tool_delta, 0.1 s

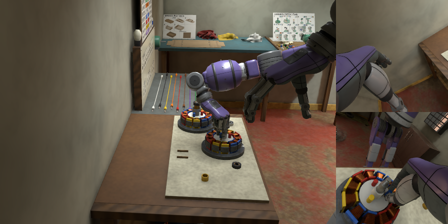R 209 589 1173, 9 100 -4, 70 -9 -71, 0, tips 16 37 125, 16 59 126, 7 44 64, -11 42 58. L 225 269 628, 0 100 0, 100 0 0, 96, tips 15 12 123, 21 -106 124, 4 -106 125, -13 -107 122. Base. Camera 684, 0 39 92, 100 -1 0

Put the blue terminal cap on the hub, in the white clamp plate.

R500500505500500500500t501508498i501492497m500500500r500500500 L500500500 B500500500
